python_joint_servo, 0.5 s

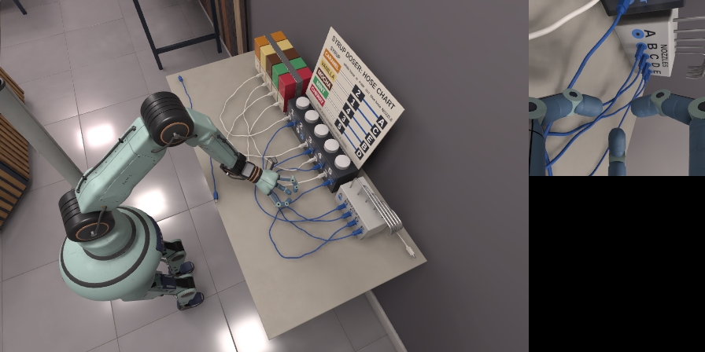R joints -7 44 113 58 -51 16, 603 -94 90, 66 -58 -48, -7 -68 73, 32, tips 0 -24 133, 21 12 132, -21 12 132. Torso joints 316. Base. Camera 317 -497 1086, 19 45 -87, 92 -40 -1
arm.servo_j([-0.114, 0.761, 1.980, 1.009, -0.884, 0.275])
arm.gripper.move(0.032)
arm.move_thumb(0.000, -0.024, 0.133)
arm.move_index(0.021, 0.012, 0.132)
arm.move_middle(-0.021, 0.012, 0.132)
torso.move(0.316)
base.move(0.000, 0.000, 0.000)

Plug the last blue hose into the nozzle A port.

arm.servo_j([-0.247, 0.724, 1.971, 1.489, -0.913, 0.290])
arm.move_index(0.020, 0.012, 0.133)
arm.move_middle(-0.021, 0.012, 0.133)
